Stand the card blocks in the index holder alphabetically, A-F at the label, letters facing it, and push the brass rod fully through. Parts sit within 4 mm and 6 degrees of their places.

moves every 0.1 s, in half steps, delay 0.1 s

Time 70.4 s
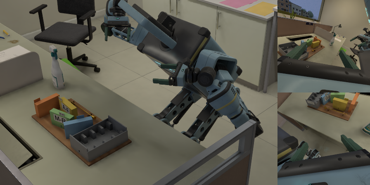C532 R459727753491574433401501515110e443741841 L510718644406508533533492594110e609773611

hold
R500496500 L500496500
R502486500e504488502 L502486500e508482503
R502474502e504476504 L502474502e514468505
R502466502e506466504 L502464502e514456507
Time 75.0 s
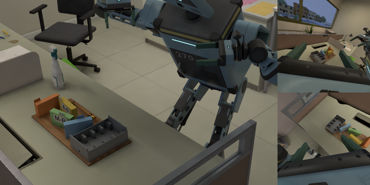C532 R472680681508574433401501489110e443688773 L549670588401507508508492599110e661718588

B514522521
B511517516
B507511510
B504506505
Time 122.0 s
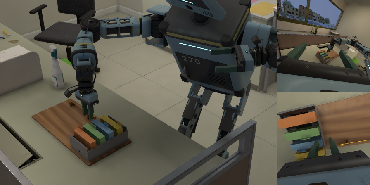C532 R431763629499600500422499563033e432690705 L559670578400507503502492600110e671717584

R505516546515428493500e497502512
R503516548516428495500e499496512
R503514548516428497500
R501512544514428499500
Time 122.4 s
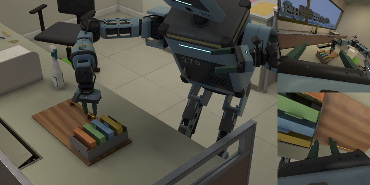C532 R432766640501599511401500513033e432690708 L559670578400507503502492600110e671717584

R499522550518428501500
R497520546516428505500
R499522544514432505500
R500524536512440507500e499500510
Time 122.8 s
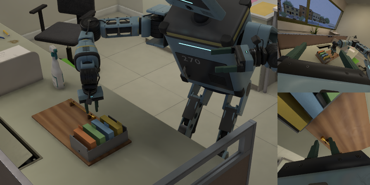C532 R432770650491597521408500460033e431691711 L559670578400507503502492600110e671717584

R498526530510452507500
R497524516506470504500
R499522508504486502500
R500514502502496500500
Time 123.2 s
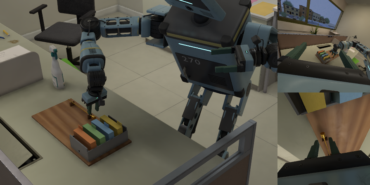C532 R432776655481596522425500434033e431692712 L559670578400507503502492600110e671717584

R500504500
hold
hold
hold
R498512502
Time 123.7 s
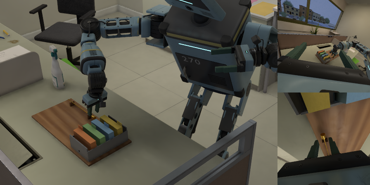C532 R432777655481595523425501434033e431692712 L559670578400507503502492600110e671717584

R498526502498502500500
R498536502
R498538500
R500534500
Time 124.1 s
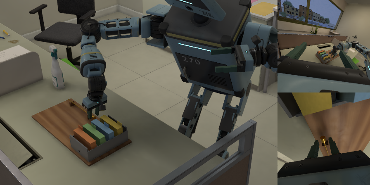C532 R431784656481596522425500434033e431695711 L559670578400507503502492600110e671717584

R500526500
R500516500
hold
hold
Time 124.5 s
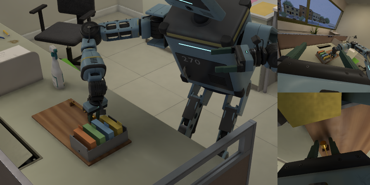C532 R431787656481596522425500434033e431697710 L559670578400507503502492600110e671717584

R500500500500500500475
hold
hold
hold
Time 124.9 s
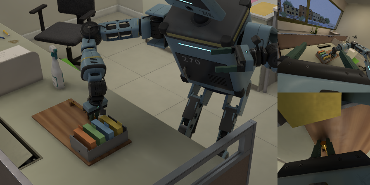C532 R431787656481596522425500434017e432697710 L559670578400507503502492600110e671717584

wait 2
R500488500
R500474500
R500456500
R502446500e499476508
